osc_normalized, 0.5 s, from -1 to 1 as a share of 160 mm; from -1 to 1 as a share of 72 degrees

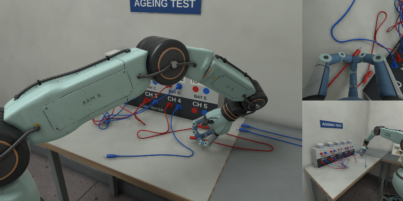R 540 -127 27, -14 60 -79, 75 58 31, 0, tips 0 -8 133, 6 3 131, -7 7 133. Base. Camera -153 -468 546, 71 56 -43, 61 -79 -3

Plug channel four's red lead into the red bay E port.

[-0.324, -0.246, 0.003, 0.003, -0.008, 0.278, 1.00, 0.000, 0.001, 0.001, 0.000, 0.000, 0.000, 0.000, 0.001, 0.001, 0.000, 0.000, 0.000]
